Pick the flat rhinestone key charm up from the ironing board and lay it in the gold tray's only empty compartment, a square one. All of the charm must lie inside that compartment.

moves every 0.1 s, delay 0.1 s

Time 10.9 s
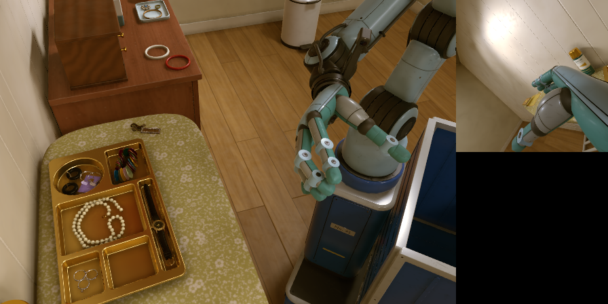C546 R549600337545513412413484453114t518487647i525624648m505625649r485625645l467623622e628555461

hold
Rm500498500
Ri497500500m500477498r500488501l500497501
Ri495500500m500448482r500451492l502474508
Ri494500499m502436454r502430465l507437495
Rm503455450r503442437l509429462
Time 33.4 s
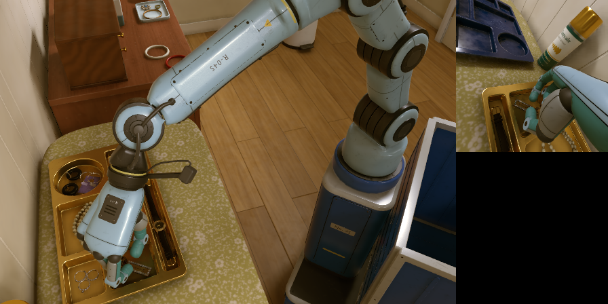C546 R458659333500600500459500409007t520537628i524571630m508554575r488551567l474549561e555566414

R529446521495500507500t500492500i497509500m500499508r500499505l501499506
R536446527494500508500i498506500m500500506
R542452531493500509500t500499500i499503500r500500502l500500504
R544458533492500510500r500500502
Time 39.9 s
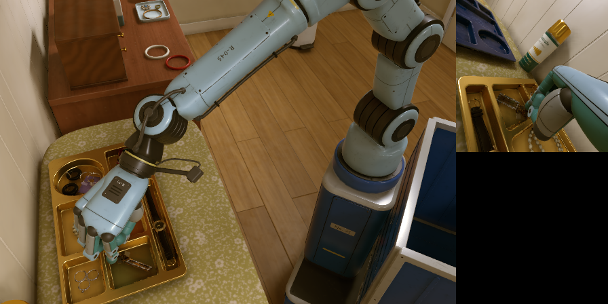C546 R449659336475595482457472414000t525552596i521555648m507552588r488547578l474546571e560567420

R505494500
R505496500
hold
R502499500
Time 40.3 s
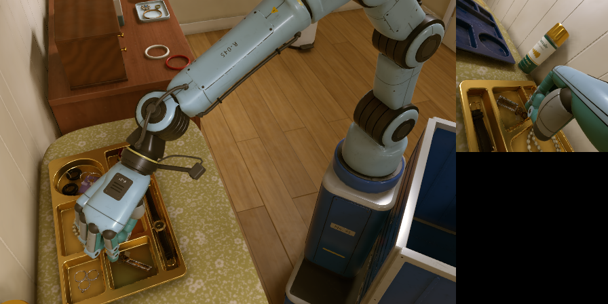C546 R450657335475595482457472414000t525552596i521556648m507552588r488547578l474546571e561565421

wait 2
R501500500
R502502500
R502503500
R502503500
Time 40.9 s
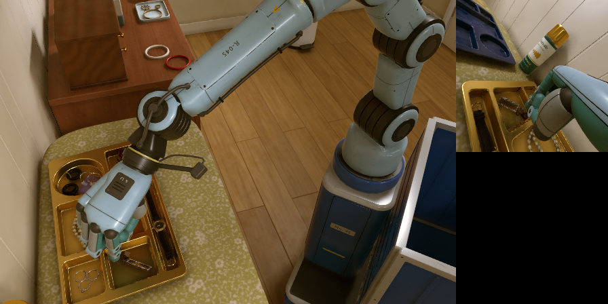C546 R451656335475595482457472414000t525552596i521556648m507552588r488547578l474546571e562565421

R501503500
R501503500
R500503500
R500503500
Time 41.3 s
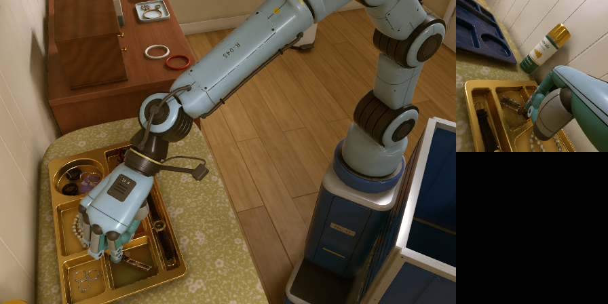C546 R451658335475595482457472414000t525552596i521556648m507552588r488547578l474546571e562566421

R500503500i499501500
R500504500
R500500500
Ri499503501
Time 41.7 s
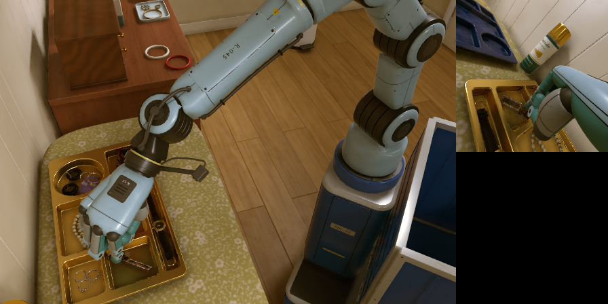C546 R451658335475595482457472414000t525552596i521555648m507552588r488547578l474546571e562566421

hold
hold
hold
hold
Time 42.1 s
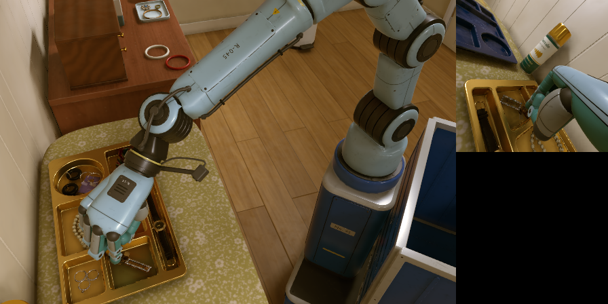C546 R451658335475595482457472414000t525552596i520558649m507552588r488547578l474546571e562566421

R502500501
R503500501i500499500
R505500501
R505500501
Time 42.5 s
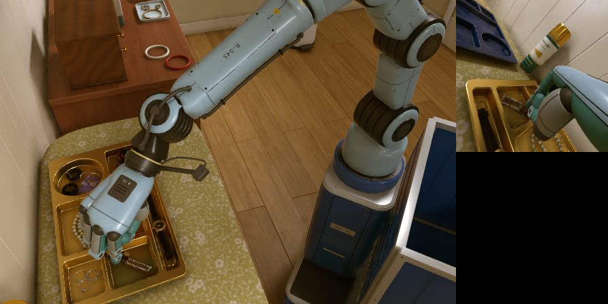C546 R452658336475595482457472414000t525552596i520558649m507552588r488547578l474546571e562565421

R506500501
R505500502i500498499
R504497501
R502494501i500497499
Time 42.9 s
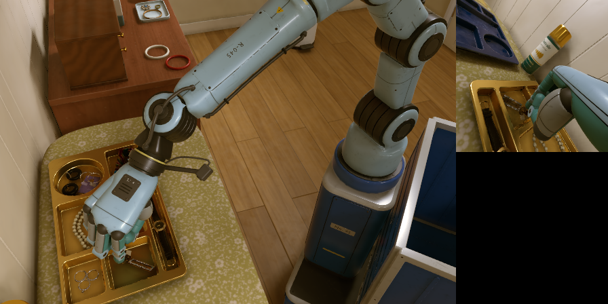C546 R453658336475595482457472414000t525552596i520558648m507552588r488547578l474546571e563565422

R500489500
R499487500i500499500
R499489500i500501501
hold
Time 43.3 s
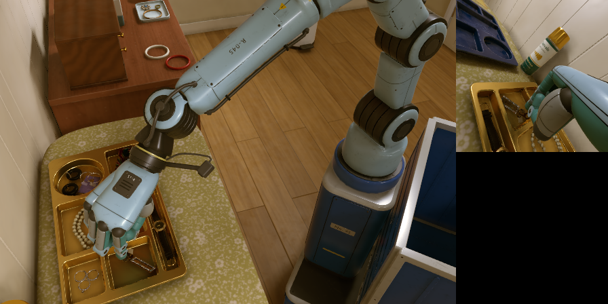C546 R454655336475595482457472414000t525552596i521555648m507552588r488547578l474546571e564564422

hold
hold
hold
R499502502
R498504504
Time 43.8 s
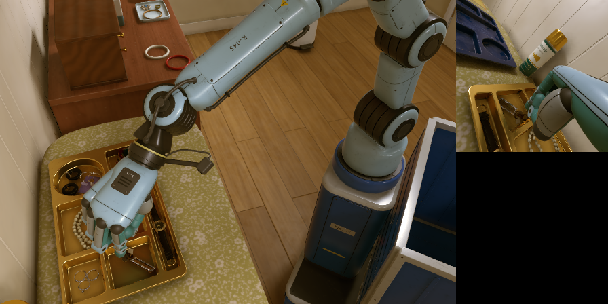C546 R454654336475595482457472414000t525552596i521556648m507552588r488547578l474546571e565563422

R498507506
R498509507
R499509505
R499509504
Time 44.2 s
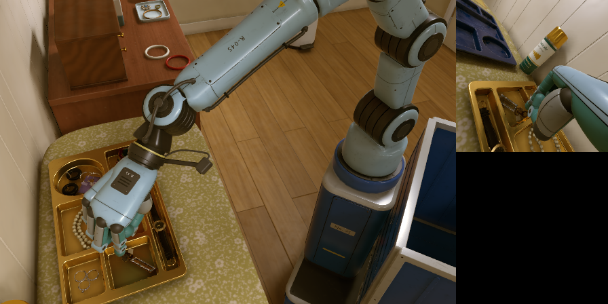C546 R453656338475595482457472414000t525552596i521556648m507552588r488547578l474546571e564564422

R500508502
R500506502
R501506502
R501505502
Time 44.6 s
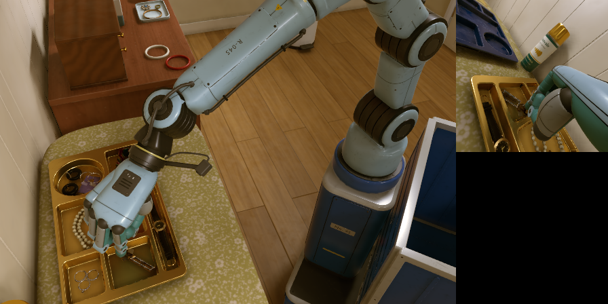C546 R453658339475595482457472414000t525552596i521556648m507552588r488547578l474546571e563565423

R501505502i499502501
R501506502
R501506503
R501505503
